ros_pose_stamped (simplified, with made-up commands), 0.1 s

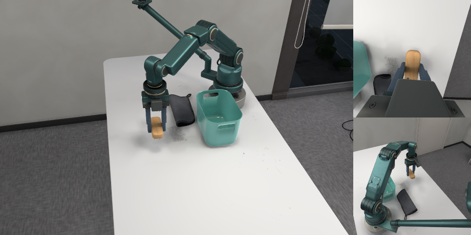R 355 -81 1000, 1 0 -100, 67 -74 0, 35. Camera 1017 433 1709, -65 -43 -62, -55 83 0
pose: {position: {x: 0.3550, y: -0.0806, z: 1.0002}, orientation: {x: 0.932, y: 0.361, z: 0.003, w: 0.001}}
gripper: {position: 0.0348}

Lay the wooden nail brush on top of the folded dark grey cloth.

pose: {position: {x: 0.2890, y: -0.0908, z: 1.0038}, orientation: {x: 0.929, y: 0.369, z: -0.001, w: 0.000}}
gripper: {position: 0.0248}
